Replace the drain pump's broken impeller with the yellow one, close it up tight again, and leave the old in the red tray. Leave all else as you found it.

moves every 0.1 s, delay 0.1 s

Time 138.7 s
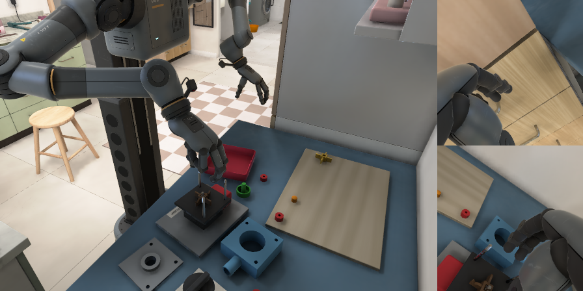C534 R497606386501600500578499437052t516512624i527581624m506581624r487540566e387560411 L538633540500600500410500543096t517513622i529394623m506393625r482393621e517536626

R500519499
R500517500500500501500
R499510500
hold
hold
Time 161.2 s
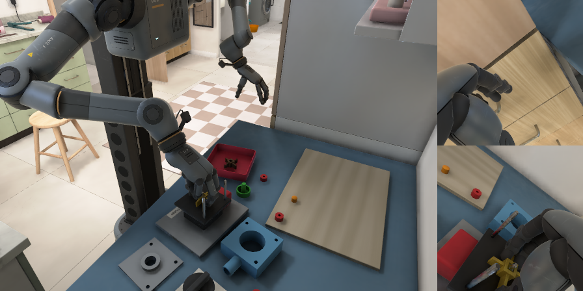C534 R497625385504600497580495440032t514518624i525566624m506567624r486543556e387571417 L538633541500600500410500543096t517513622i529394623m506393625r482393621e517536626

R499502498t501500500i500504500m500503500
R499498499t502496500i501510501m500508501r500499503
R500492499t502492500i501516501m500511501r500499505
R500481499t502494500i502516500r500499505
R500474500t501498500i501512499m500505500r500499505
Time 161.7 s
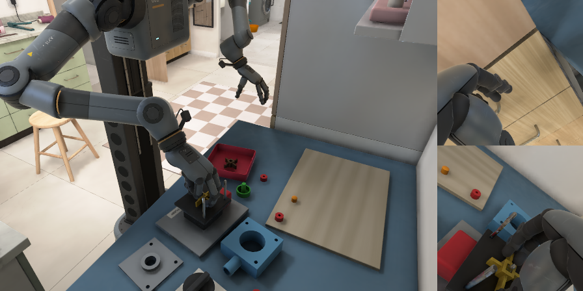C534 R497624384504600498580495440046t515514624i526577625m506575625r487542559e387570417 L538633540499600500410499543096t517513622i529394623m506393625r482393621e517536626

R500477501t501501500i500501500m500502500r500499505 L500500500
R500484501i500496500r500499504
R501492500i499494500r500499503
hold
hold
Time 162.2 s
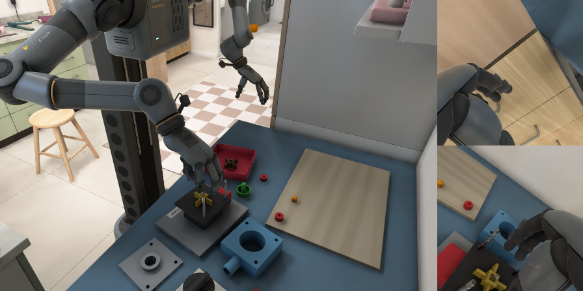C534 R497614385504600497580495440053t517512624i527582624m506580625r487541566e386566415 L538633540500600500410500543096t517513622i529394623m506393625r482393621e517537626

hold
hold
hold
R500493500t500505500i499494500m500494500
R501486500t500511500i499489500m500489500
R508484502t500511500i499488500m500488500
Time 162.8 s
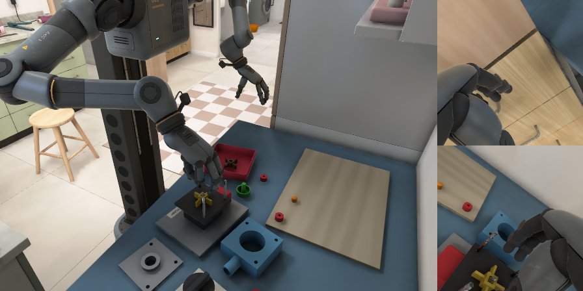C534 R498612384504600497580495440046t517515624i526578624m506577625r487540566e386566415 L538633540500600500410500543096t517513622i529394623m506393625r482393621e517537626

R518486505t500511500i499490500m500495500e516496487
R533496507501501501500t500503500i500496500m500495500
R546507509t500503500i500497500
R551514509500501501500t500502499i500499500m500498499
R551517510t501515496i499493498m500493497r500500498
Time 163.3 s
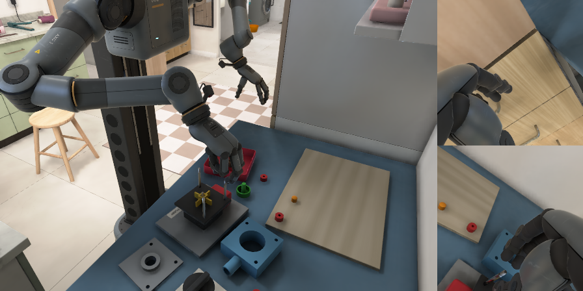C534 R513610388503600498579497439024t517525624i525566624m506566625r487540566e399567408 L538633540500600500410500543096t517513622i529394623m506393625r482393621e517537626

R550519511501501500500t500502500i500499500m500499500r500500501
R550519512501501500500t501511498i500495499m500494499r500500499 L499500501
R550520512500501500500t500494502i500503501m500503501r500500501
R551521511500501500500
R548520510500501500500m500504501
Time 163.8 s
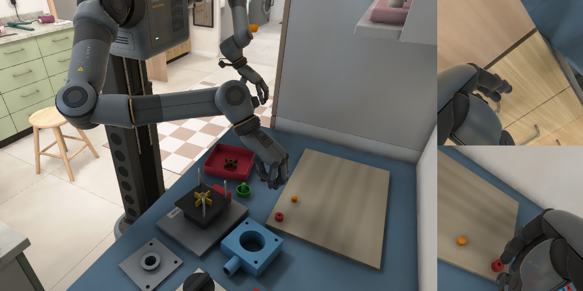C534 R541620393501600499578498438014t517533623i525563624m506563624r487540566e427578407 L538633540500600500410500543096t517513622i529394623m506393625r482393621e517537626

R542518509500501500500
R530514507
R518510505
R508506502
hold
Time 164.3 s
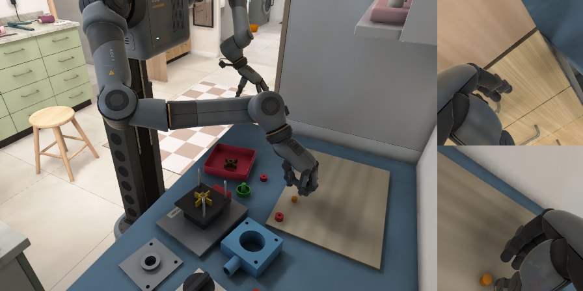C534 R558627397501600499577499437021t517528624i525565624m506566624r487540567e447582413 L538633540499600500410499543096t517513622i529394623m506393625r482393621e517537626

hold
hold
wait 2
R499500500
hold
hold
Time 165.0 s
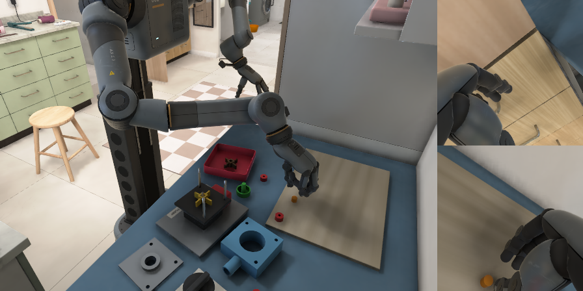C534 R558628397501600499577498437021t517528624i525565624m506566624r487540567e447582413 L538633540500600500410500543096t517513622i529394623m506393625r482393621e517537626

hold
R500505501501500501500
R500511503
R500518504501500501500
R500523503
R500519501
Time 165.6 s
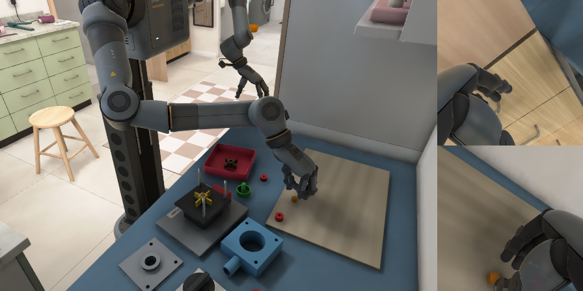C534 R558632398500600500577500437021t517528624i525565624m506566624r487540567e448584415 L538633540500600500410500543096t517513622i529394623m506393625r482393621e517537626

R500512501
R499506500
hold
hold
hold
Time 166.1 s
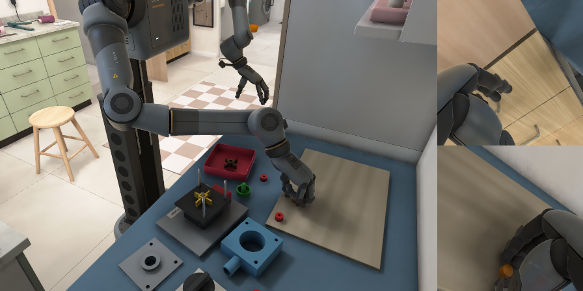C534 R558638399500600500577500437021t517528624i525565624m506566624r487540567e448585416 L538633540500600500410500543096t517513622i529394623m506393625r482393621e517537626

R500500500t500504500i500498500m500497500
Rt500506500i500496500m500495500
hold
Rt500505500i500496500m500495500
Rt500505500i500496500m500495500
Rt500505500i500496500m500495500
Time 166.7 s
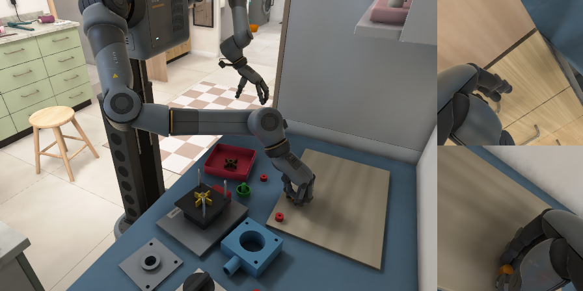C534 R558638399500600500577500437010t517534624i525561625m506560624r487540567e448585416 L538633540500600500410500543096t517513622i529394623m506393625r482393621e517537626

Rt500500499i500501500m500498500
Rt500506498i500498499m500498499r500500499
Rt501512496i500495498m500496497r500500497
Rt501514496i499493498m500495497
R500499500t501510497i500495498m500496498r500500497
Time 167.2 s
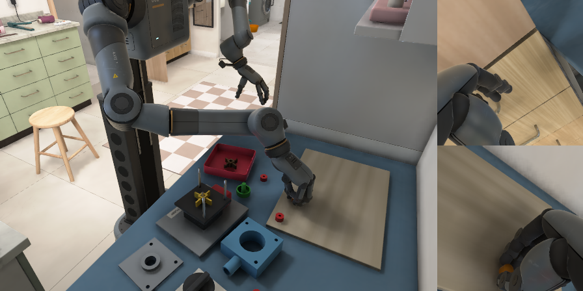C534 R558638399500600500577500437005t517537623i525560624m506557624r487540564e448585416 L538633540499600500410500543096t517513622i529394623m506393625r482393621e517537626

R500496500i500494498r500500497
R499489500r500500497
R497477499r500500497e497492491
R493466498r500500497
R484459496t501510496
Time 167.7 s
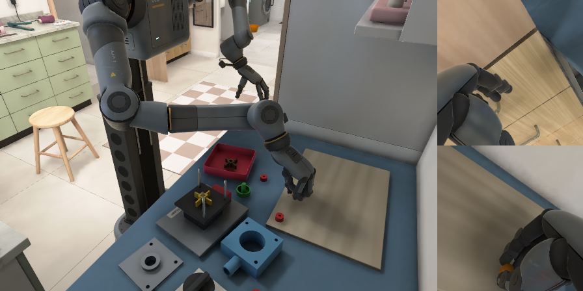C534 R557631398500600500577500437005t517537623i525560624m506557624r487540560e447584415 L538633540499600500410500543096t517513622i529394623m506393625r482393621e517537626

R473459494t501511496i499493498m500495498r500501498
R463463491t501513496
R457470489m500494498r500501499
R453478487t501512496r500501499
R451483487m500494497r500501499
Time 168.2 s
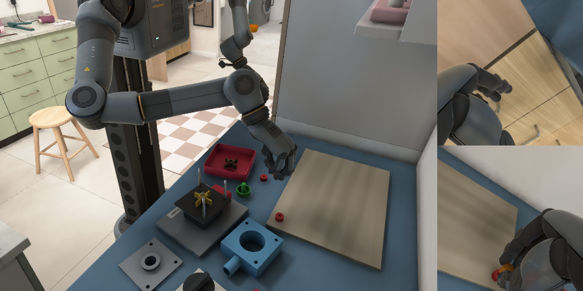C534 R539612394500600500577500437005t517537623i525560624m506557624r487541558e432578407 L538633540499600500410499543096t517513622i529394623m506393625r482393621e517537626

R450486487e450482494
R449488487
R449489487500499501500
R449491488
R452497488
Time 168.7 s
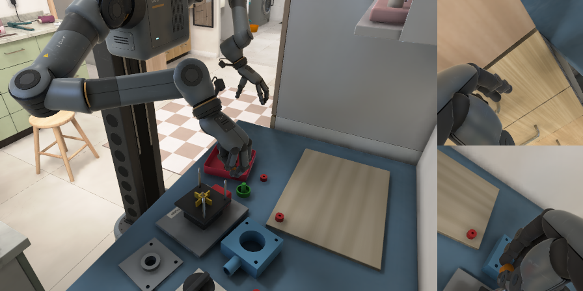C534 R512605387500600500578500437005t517537623i525560624m506557624r487542557e406569406 L538633540499600500410499543096t517513622i529394623m506393625r482393621e517537626

R458504489
R473515493
R486524497
R496523499
R499517499
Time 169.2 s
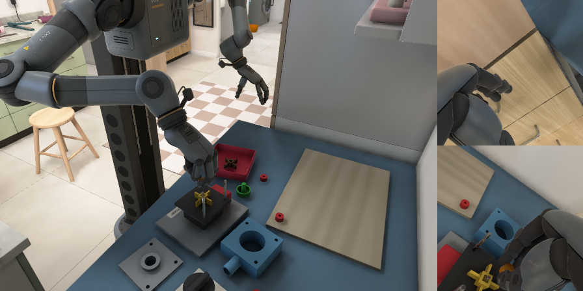C534 R497612383499600500578501437005t517537623i525560624m506557624r487542557e388566413 L538633540500600500410500543096t517513622i529394623m506393625r482393621e517537626

R500509500
hold
hold
R500500500
hold
R501503501
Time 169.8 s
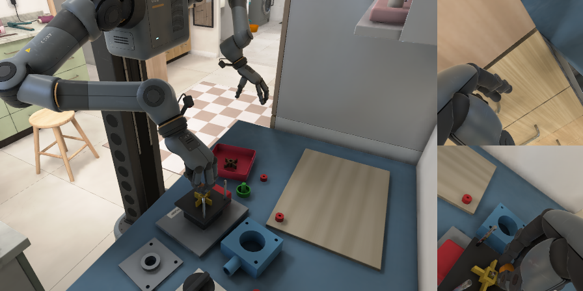C534 R497615383499600500578501437005t517537623i525560624m506557624r487542557e388568414 L538633540500600500410500543096t517513622i529394623m506393625r482393621e517537626

R501505502500500499500
R500505502
R500505502501500499500
R501505502
R501505501
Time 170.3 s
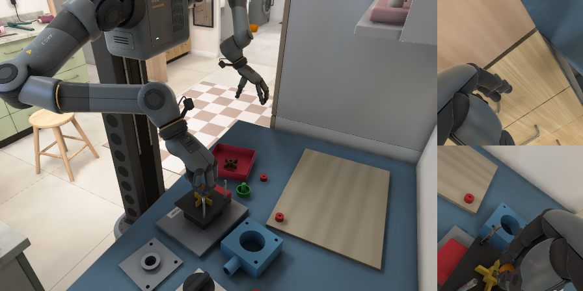C534 R497617384500600501578500437005t517537623i525560624m506557624r487542557e388569415 L538633540500600500410500543096t517513622i529394623m506393625r482393621e517537626

R501505501
R500506501t502512496i499492497r500501500
R500506500
R500506500
hold
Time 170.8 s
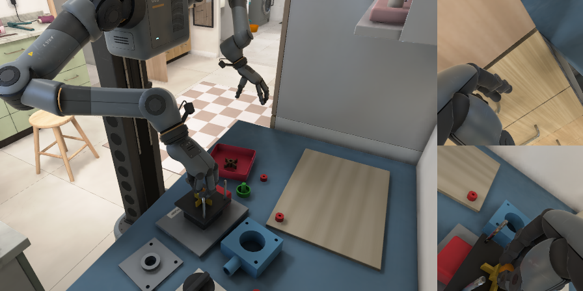C534 R497620384501600501578500437005t517537623i525559624m506557624r486543557e389571416 L538633540500600500410500543096t517513622i529394623m506393625r482393621e517537626

hold
Rt501510497i499494498m500496499
Rt500504499i500497499m500498499
Rt500499500i500501500m500501500
R499500500t500499500i500501500
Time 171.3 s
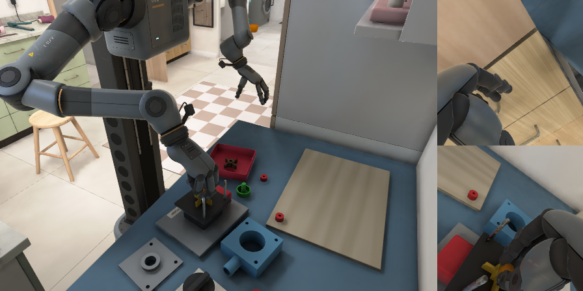C534 R498621384501600501578500437005t517536623i525559624m506557624r486543557e389571416 L538633540500600500410500543096t517513622i529394623m506393625r482393621e517537626

Rt500499500i500502500m500502500
R500499500t500498500i500502500m500502500
R500494500t500495500i500504500m500505500
R501489499t500494500i501506500m500507500r500498504
R504488496i500504500m500505500r500497507
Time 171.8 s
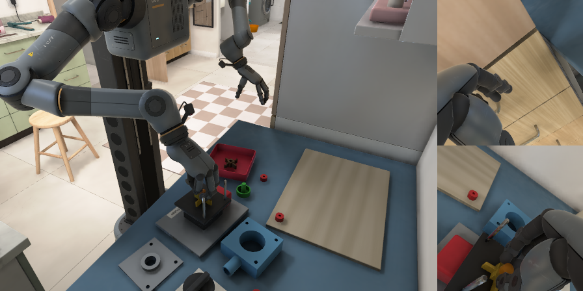C534 R497620384501600501578500437012t517533624i525563624m506560624r486543557e389570416 L538633540500600500410500543096t517513622i529394623m506393625r482393621e517537626

R508491492i500501500
R510495489r500499505
R510499490t500499500m500500501r500500503
R506500494499500500500r500500503
hold
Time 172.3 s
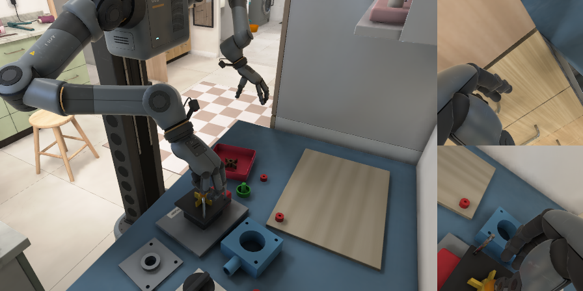C534 R501616380500600501578500437021t517529624i525566624m506565624r487540565e393570412 L538633540500600500410500543096t517513622i529394623m506393625r482393621e517537626

hold
hold
R500501500
R500503500500499501500
R500506500
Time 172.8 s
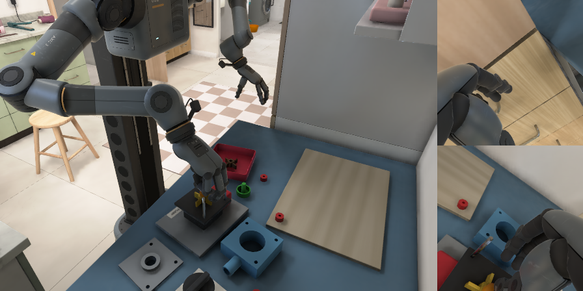C534 R502616380501600500578500437021t517528624i525566624m506565625r487540567e393570412 L538633540500600500410500543096t517513622i529394623m506393625r482393621e517537626

R499507501
R498510501
R498513500
R498516500
R498519499
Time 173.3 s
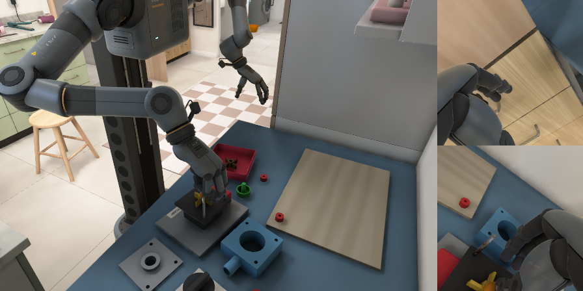C534 R501617380500600500579500438020t516529623i525566624m506565625r487540567e393570412 L538633541500600500410500543096t517513622i529394623m506393625r482393621e517537626

Rt501498501
hold
Rt502497502
Rt502496502
hold
R498513498t503495502
R498507499
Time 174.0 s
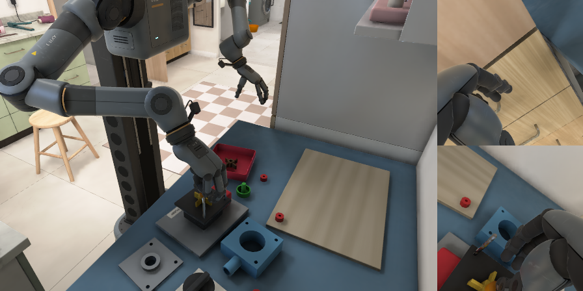C534 R501617380500600500579500438019t516530623i525566624m506565625r487540567e393570412 L538633541500600500410500543096t517513622i529394623m506393625r482393621e517537626

R499501499e496497500
R499497500t502494502
R499496501
Rt499498500
Rt498502499
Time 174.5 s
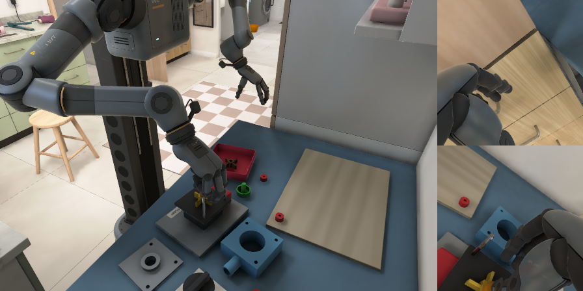C534 R501617380499600500579501438025t519525625i525566624m506565625r487540567e393569412 L538633540499600500410499543096t517513622i529394623m506393625r482393621e517537626

Rt498503499
Rt499503499
hold
R500500500
hold
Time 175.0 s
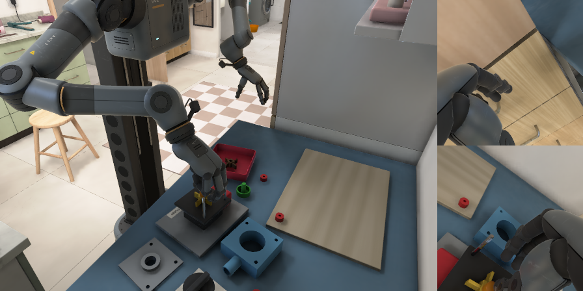C534 R501616380500600500578500438022t517528624i525566624m506565625r487540567e393569412 L538633540500600500410499543096t517513622i529394623m506393625r482393621e517537626

hold
hold
Rt500499500i500502501m500501500
Rt500490502i501512503m500507501r500499505
Rt500476501i502523502m500520502r500502524
Rt500466499i503532499m500527502r499528549
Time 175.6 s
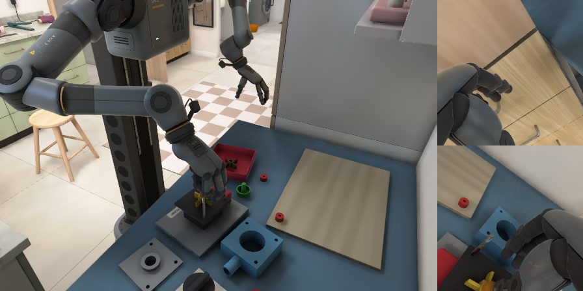C534 R501616380500600500578500438033t517523625i526574627m506570626r487539570e393569412 L538633540500600500410500543096t517513622i529394623m506393625r482393621e517537626

Rt500469497i503526497m500528500r496555548
Ri502516496m500523497r495562526
Rr495555508
hold
Rr499508498
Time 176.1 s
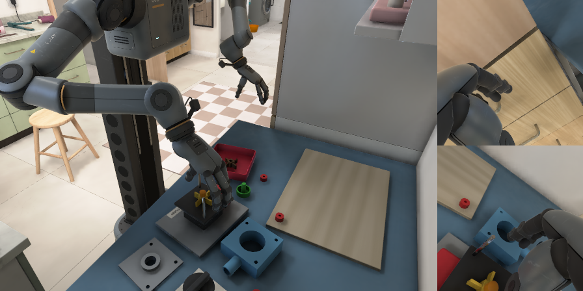C534 R501616380500600500578500438096t517488622i529602625m506606625r482605622e393569412 L538633541499600500410500543096t517513622i529394623m506393625r482393621e517537626

R501496500t500508502i500497500m500494500r501492500
R502489502t500514502i499492500m500488501r501486501
R508487496t500516501i499491499m500487500r501487500
R518491485t500512500m500488500r501488500
R528501476t500510500i499493499m500488500r501489500
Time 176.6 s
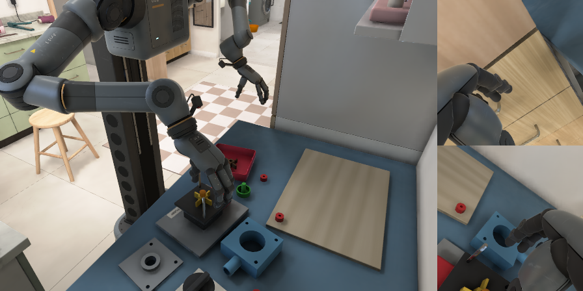C534 R504613378500600500578500438073t517503624i528591625m506594625r483594621e394568410 L538633541500600500410500543096t517513622i529394623m506393625r482393621e517537626

R534511471t500512500i499490500m500488500r501488500
R537517470t500513500i499487500m500488500r501488500
R538520470500499499500t500510500i499488500m500488500r501488500
R536521472t500509500i499488500m500489500r501489500
R533521474t500500499i500498500m500499500r501494500
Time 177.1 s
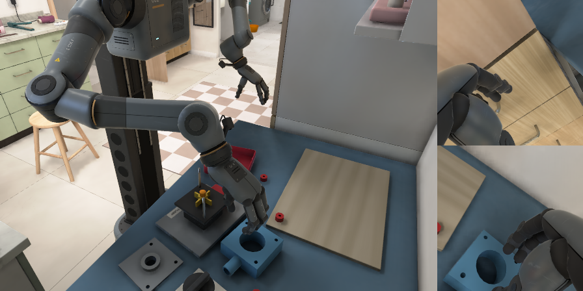C534 R522620363499600501579501439040t517519624i526576625m506575625r485576621e414572404 L538633540500600500410500543096t517513622i529394623m506393625r482393621e517537626

R527518479t500506498i500496499m500498499r500496500
R517513487t500502500i500497500m500497500
R508508494t500501500i500498500m500498500
R502503498t500505500i500496500m500497500
Rt500499500i500499500m500499500
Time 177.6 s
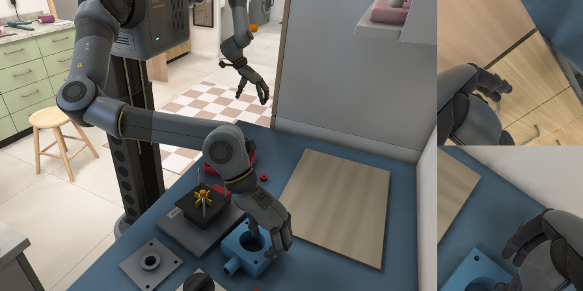C534 R533627355500600501579501439031t517523623i526570625m506571625r485570621e430575404 L538633540499600500410499543096t517513622i529394623m506393625r482393621e517537626

Rt500505499i500497499m500498499
Rt500499500i500501500m500499500
R501503499
R502507498500501500500t500498501m500500501
R503512498499502500500
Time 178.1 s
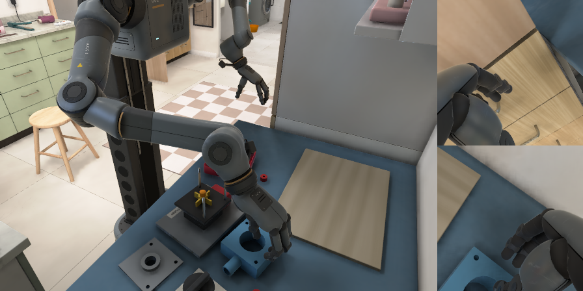C534 R533628354500600500579500439028t517525623i526569624m506569624r485570621e430575405 L538633540500600500410500543096t517513622i529394623m506393625r482393621e517537626

R504518497499503500500
R503518498
R501514499
R500508500
hold
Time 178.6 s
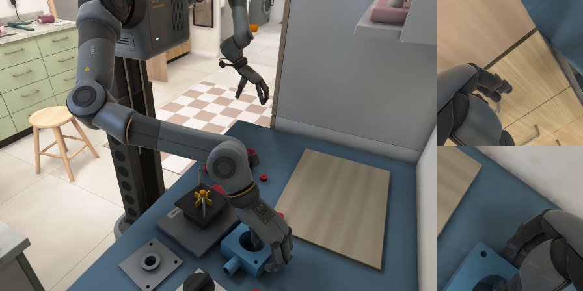C534 R534636353500600500577500436029t517524624i526569624m506569625r485570621e434578407 L538633540499600500410499543096t517513622i529394623m506393625r482393621e517537626

R500500500
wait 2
Rt500505500i500496500m500494500r500495500
hold
Rt500505500i500496500m500494499r500495500
Rt500504500i500496500m500494499r500495500
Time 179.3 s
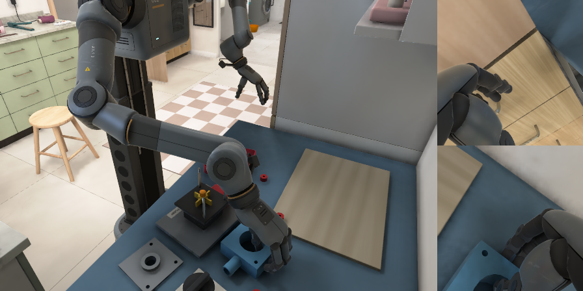C534 R534636353500600499577500436021t517528624i525566624m506564625r486566621e434578407 L538633540500600500410500543096t517513622i529394623m506393625r482393621e517537626

Rt500499500i500496500m500499500r500495500
Ri500496500r500495500
Rt500507498i500498499m500498499r500496500
Rt502520494i499493497m500494497r500498499
Rt503531489i499488495m500491496r500496498
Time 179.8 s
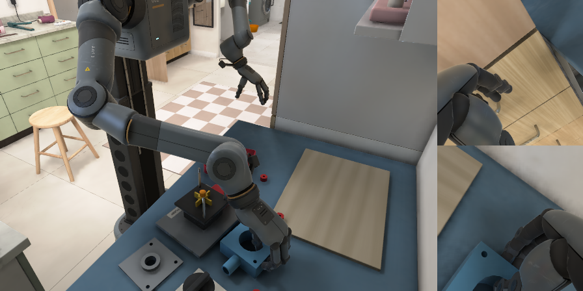C534 R534636353500600499577500436019t517527624i525562625m506563625r486560622e434578407 L538633540500600500410500543096t517513622i529394623m506393625r482393621e517537626

Rt504532487i499485494m500491496r500495498
R500497500t503530488r500496498
R500494500
R500484500
R499470501r500497499
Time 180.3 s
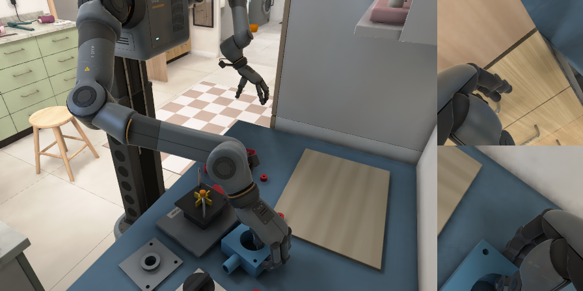C534 R534635353500600499577500436015t517531623i525563624m506562624r486560621e434578407 L538633540499600500410499543096t517513622i529394623m506393625r482393621e517537626

R497457503
R493450506e486482489
R488449511e480481489
R482452516501499500500
R475459522501498500500
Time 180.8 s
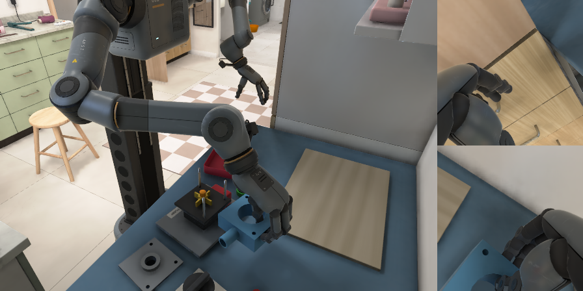C534 R530612357500600499577499436015t517531623i525563624m506562624r486560621e424569401 L538633540499600500410499543096t517513622i529394623m506393625r482393621e517537626

R468468528500498501500
R463477532500498501500
R461482534
R465491530501498501500
R472504524
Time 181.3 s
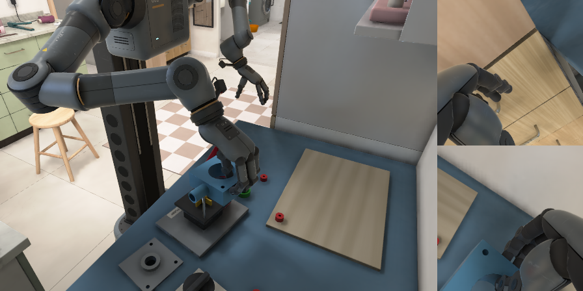C534 R514598370501600499579499438015t517531623i525563624m506562624r486560621e406565403 L538633540499600500410499543096t517513622i529394623m506393625r482393621e517537626

R483513515
R493516507
R498513502500499500500
hold
R500501500500500501500
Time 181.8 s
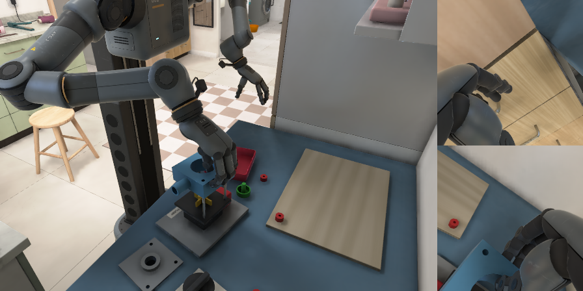C534 R506603378501600499580499440015t517531623i525563624m506562624r486560621e397566408 L538633540499600500410499543096t517513622i529394623m506393625r482393621e517537626

hold
hold
R499501500502499501500
R499503499504496503500
R499504499504496503500
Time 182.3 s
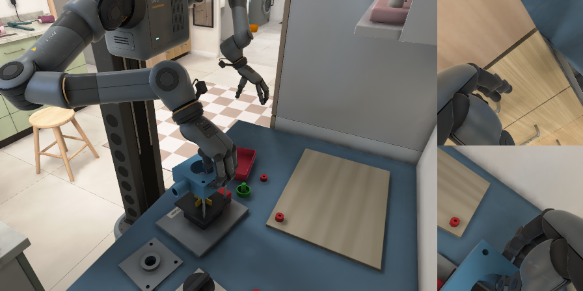C534 R506604378499600500580500441015t517530623i525563624m506562624r486560621e398566407 L538633540500600500410500543096t517513622i529394623m506393625r482393621e517537626

R500504500
R500505501
R500505501
hold
hold
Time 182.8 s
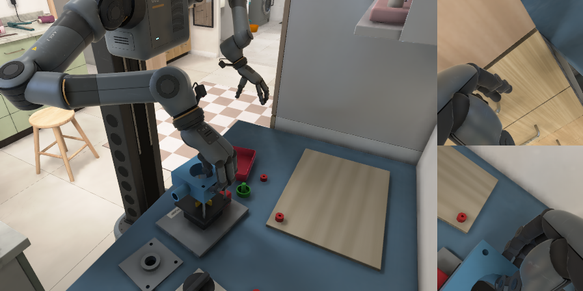C534 R506606378497600503582505444015t517530623i525563624m506562624r486560621e398565407 L538633540499600500410499543096t517513622i529394623m506393625r482393621e517537626

hold
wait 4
R499504500
R499511500
R499517501
R500520501
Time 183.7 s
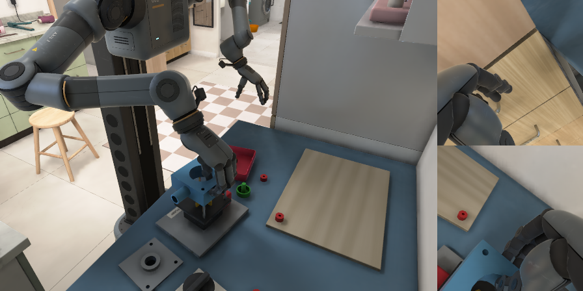C534 R506609378497600503582505443015t517531623i525563624m506562624r486560621e398566407 L538633540500600500410500543096t517513622i529394623m506393625r482393621e517537626

R500522501
R500521500
R500515500
R499509500
R500504501
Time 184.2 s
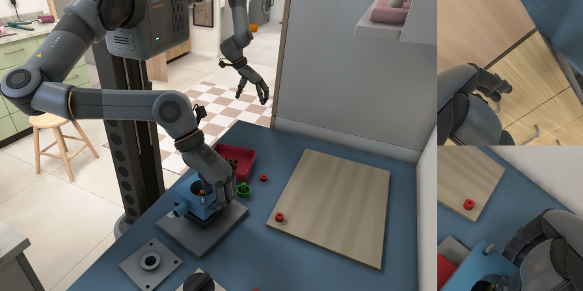C534 R506620378497600503582505444015t517530623i525563624m506562624r486560621e399570409 L538633540500600500410500543096t517513622i529394623m506393625r482393621e517537626

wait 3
Rt501516495i499492498m500496499r500498499
Rt500499500i500499500m500499500r500499500
Ri500501500m500501500r500501500
R499499500t500499500i500501500m500502500r500502500
Rt500499500i500502500m500502500r500503500
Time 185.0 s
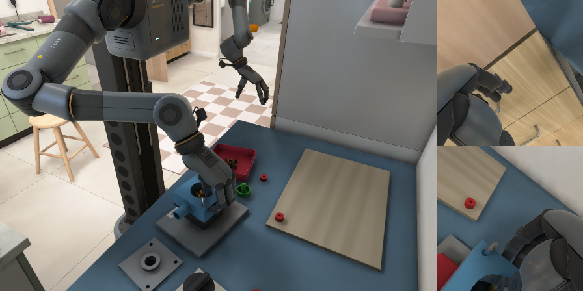C534 R506621378497600503582504444019t517528624i525564624m506562624r486561621e399571410 L538633540499600500410499543096t517513622i529394623m506393625r482393621e517537626

Rt500498500i500503500m500503500r500503500
R500494500t500495500i501506500m500505500r499507500
R500489500t500496500
R500486500i500503500e499491496
R500487500i500499500
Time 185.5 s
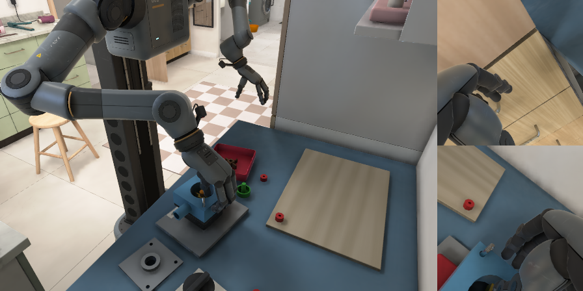C534 R506618378497600503582505444028t517524624i526570624m506568625r486568621e398570409 L538633540500600500410500543096t517513622i529394623m506393625r482393621e517537626

R500491500
hold
hold
hold
Rt500499500i500502501
Rt500492501i501511502m500492494r500495498
